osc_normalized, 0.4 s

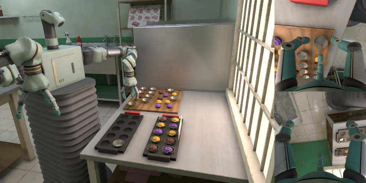R 331 -320 279, 0 0 -100, 37 93 0, 142, tips 0 -82 147, 71 41 147, -71 41 147. L 305 331 83, 0 0 -100, -62 -78 0, 65, tips 0 41 147, 35 -20 147, -35 -20 147. Base. Camera 1075 -744 623, -52 78 -35, 84 54 -5

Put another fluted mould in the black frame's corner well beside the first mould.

[0.000, 0.000, 0.000, 0.000, 0.000, 0.000, -1.00, 0.000, 0.000, 0.000, 0.000, 0.000, 0.000, 0.000, 0.000, 0.000, -0.018, 0.044, -0.037, 0.000, 0.000, 0.000, 0.08, 0.000, 0.000, 0.000, 0.000, 0.000, 0.000, 0.000, 0.000, 0.000, 0.000, 0.000, 0.000]
